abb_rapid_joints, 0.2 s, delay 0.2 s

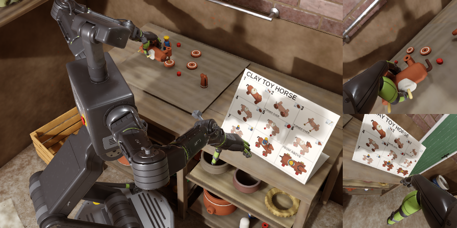R joints 19 118 -24 138 77 -42 52, 353 -347 197, 0 0 -100, 100 0 0, 96, tips 15 -12 123, 21 106 124, 4 106 125, -13 107 122, -28 104 102. L joints 26 105 -51 120 42 -35 72, 402 478 101, 13 3 -99, -95 -29 -13, 50, tips 15 -13 125, 24 -77 125, 7 -77 125, -10 -43 55, -22 -42 50. Torso joints 351. Base. Camera -204 -1163 1359, 28 66 -70, 91 -41 -3
T_ROB_R: MoveAbsJ [19.4,118.1,-23.6,137.9,76.7,-41.8,52.3], vmax, fine, tool0;
T_ROB_R: g_MoveTo 96.0;
T_ROB_R: Set_thumb [15.0,-12.0,123.1];
T_ROB_R: Set_index [21.1,105.6,124.2];
T_ROB_R: Set_middle [4.0,106.3,125.3];
T_ROB_R: Set_ring [-12.5,106.7,121.6];
T_ROB_R: Set_little [-28.1,104.4,102.2];
T_ROB_L: MoveAbsJ [26.5,104.9,-51.0,120.3,41.8,-34.5,71.8], vmax, fine, tool0;
T_ROB_L: g_MoveTo 49.6;
T_ROB_L: Set_thumb [15.1,-12.8,124.5];
T_ROB_L: Set_index [23.7,-77.3,125.4];
T_ROB_L: Set_middle [6.8,-77.4,125.3];
T_ROB_L: Set_ring [-10.0,-43.0,55.5];
T_ROB_L: Set_little [-22.0,-41.8,50.5];
Set_torso [350.7];
Set_base [0.0,0.0,0.0];

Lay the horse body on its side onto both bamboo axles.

T_ROB_R: MoveAbsJ [19.5,118.2,-23.8,137.9,76.7,-41.7,52.3], vmax, fine, tool0;
T_ROB_L: MoveAbsJ [26.6,100.8,-55.7,118.6,32.4,-34.1,77.8], vmax, fine, tool0;
T_ROB_L: g_MoveTo 34.6;
T_ROB_L: Set_thumb [17.9,-53.8,112.6];
T_ROB_L: Set_index [21.7,-55.6,120.4];
T_ROB_L: Set_middle [5.3,-56.7,118.3];
T_ROB_L: Set_ring [-10.1,-43.2,55.1];
T_ROB_L: Set_little [-21.6,-41.8,50.5];
Set_base [0.1,-0.1,0.0];
